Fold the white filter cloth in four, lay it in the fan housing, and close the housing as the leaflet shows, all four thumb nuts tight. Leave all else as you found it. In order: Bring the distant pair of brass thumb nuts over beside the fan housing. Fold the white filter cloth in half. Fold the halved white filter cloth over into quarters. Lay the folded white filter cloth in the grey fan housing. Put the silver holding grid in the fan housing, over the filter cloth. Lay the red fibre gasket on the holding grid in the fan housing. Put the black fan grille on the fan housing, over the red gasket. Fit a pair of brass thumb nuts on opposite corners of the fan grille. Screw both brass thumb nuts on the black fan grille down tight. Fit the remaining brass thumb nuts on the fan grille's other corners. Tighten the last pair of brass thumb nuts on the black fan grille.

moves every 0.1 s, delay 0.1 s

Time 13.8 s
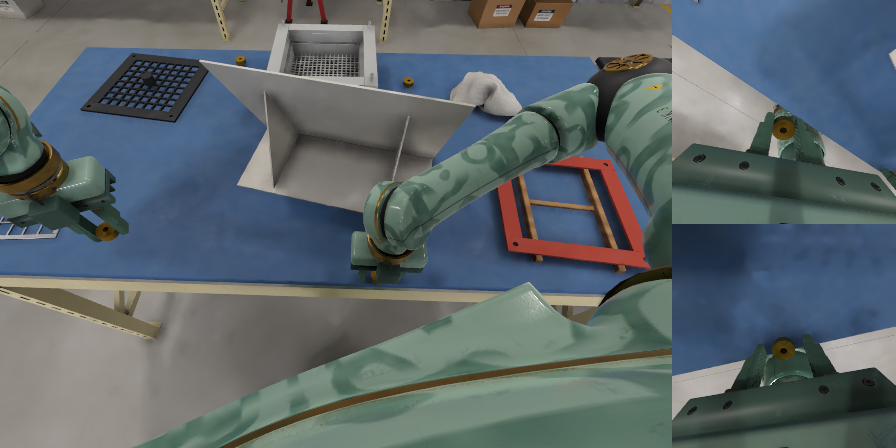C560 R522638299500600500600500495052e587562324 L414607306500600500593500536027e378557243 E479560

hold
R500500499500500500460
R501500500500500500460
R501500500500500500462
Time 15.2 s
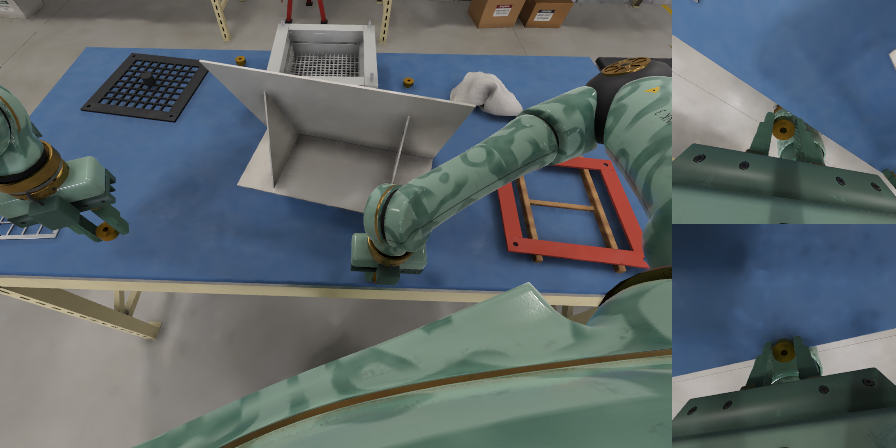C560 R523638298500600500600500495027e587562324 L414607306500600500593500536027e378557243 E479560

R501480512 L503492488
R501462523 L505485476
R502457521 L506482470
R502462513 L507483471
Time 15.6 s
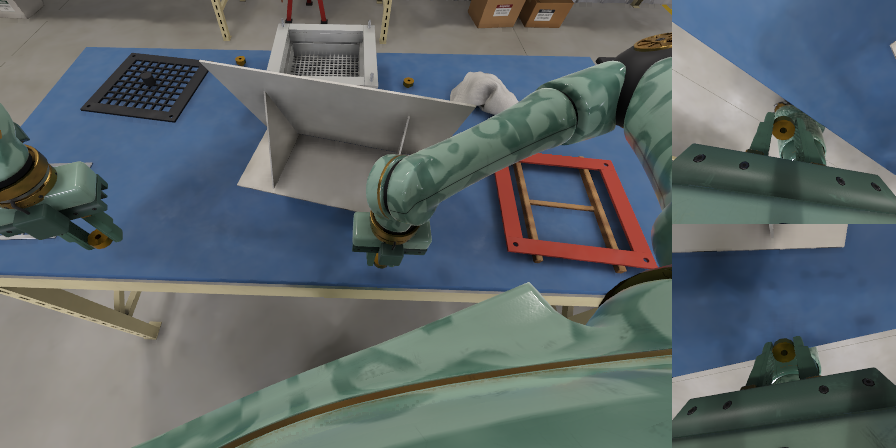C560 R523626305500600500600500495027e590553325 L416602298500600500593500536027e375554239 E479560

R502462510 L507483471
R502459510 L506482471
R502457510 L506482471
R502459509 L506484473
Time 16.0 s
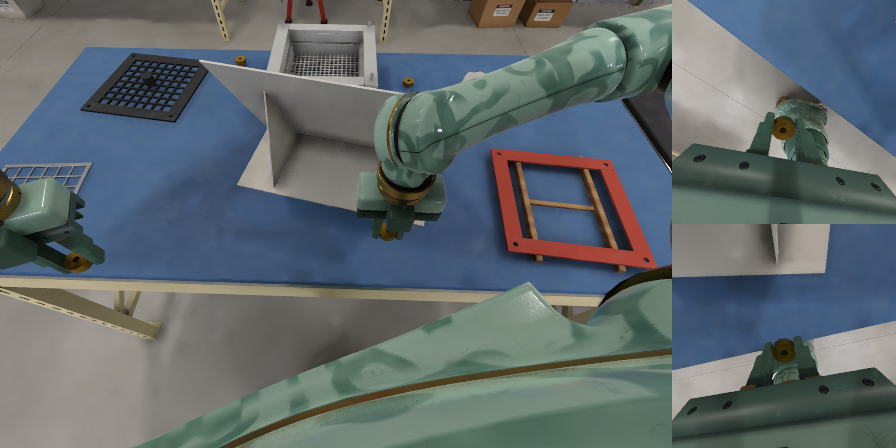C560 R524609310500600501600500495027e594541325 L419595286500600500593500536027e372548231 E479560

R501474505 L504490483
R500491502 L502496493
hold
L500499500
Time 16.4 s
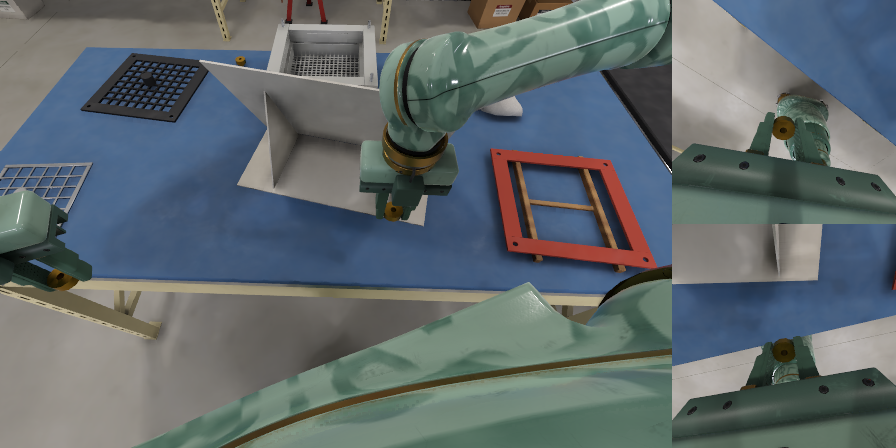C560 R524602311500600500600500495027e594537324 L420593282500600500593500536027e371546229 E479560

hold
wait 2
L500499500
L500498499
hold
